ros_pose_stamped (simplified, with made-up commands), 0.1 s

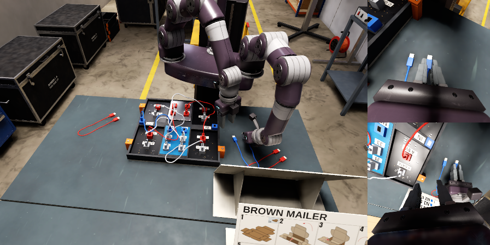R 321 155 182, -6 6 -100, -80 60 8, 41. L 221 249 33, -59 -38 -71, -54 84 0, 14. Base. Camera 1031 226 837, -68 -25 -69, -34 94 0
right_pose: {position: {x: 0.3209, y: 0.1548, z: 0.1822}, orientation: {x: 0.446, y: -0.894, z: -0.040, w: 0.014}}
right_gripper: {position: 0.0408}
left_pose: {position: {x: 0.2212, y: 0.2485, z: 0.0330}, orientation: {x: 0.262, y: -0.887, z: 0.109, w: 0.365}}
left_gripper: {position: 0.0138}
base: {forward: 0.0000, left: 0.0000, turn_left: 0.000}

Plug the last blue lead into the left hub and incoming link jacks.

right_pose: {position: {x: 0.3103, y: 0.1667, z: 0.1413}, orientation: {x: 0.438, y: -0.898, z: -0.026, w: 0.011}}
left_pose: {position: {x: 0.2071, y: 0.2758, z: 0.0360}, orientation: {x: 0.256, y: -0.886, z: 0.112, w: 0.370}}
left_gripper: {position: 0.0000}
base: {forward: 0.0000, left: -0.0001, turn_left: 0.000}
